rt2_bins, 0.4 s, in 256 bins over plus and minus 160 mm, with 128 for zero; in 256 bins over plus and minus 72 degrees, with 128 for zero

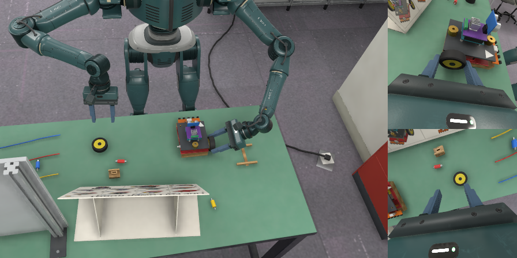R 444 -272 157, 32 -4 -95, -10 -100 1, 55. L 523 131 41, -1 -84 -55, -100 1 0, 58. Base. Camera 1193 -173 1194, -53 17 -83, 17 98 9

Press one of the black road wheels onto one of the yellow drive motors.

0 128 128 128 128 128 128 128 128 131 128 128 128 128 91 128 128 128
